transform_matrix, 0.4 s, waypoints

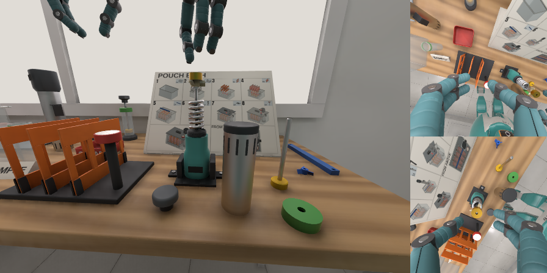R 461 -48 254, 0 -1 -100, -96 -27 1, 52, tips 0 -35 145, 12 34 147, -12 34 146. L 545 155 307, 0 0 -100, 0 -100 0, 31, tips 0 25 145, 12 -23 146, -12 -23 146. Base. Camera 189 -16 166, 95 -17 -26, -17 -98 0
right matrix: 0.272 -0.962 -0.005 0.461 -0.962 -0.272 -0.007 -0.048 0.006 0.006 -1.000 0.254; gripper: 0.052; thumb: 0.000 -0.035 0.145; index: 0.012 0.034 0.147; middle: -0.012 0.034 0.146
left matrix: 1.000 0.000 -0.002 0.545 0.000 -1.000 -0.003 0.155 -0.002 0.003 -1.000 0.307; gripper: 0.031; thumb: 0.000 0.025 0.145; index: 0.012 -0.023 0.146; middle: -0.012 -0.023 0.146
base: 0.000 0.000 0.000

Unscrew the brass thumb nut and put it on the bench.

right matrix: 0.269 -0.963 0.003 0.464 -0.963 -0.269 -0.005 -0.047 0.006 -0.002 -1.000 0.253; gripper: 0.053; thumb: 0.000 -0.036 0.145; middle: -0.012 0.035 0.146
left matrix: 1.000 0.000 -0.001 0.544 0.000 -1.000 -0.001 0.155 -0.001 0.001 -1.000 0.307; index: 0.012 -0.024 0.146; middle: -0.012 -0.024 0.146
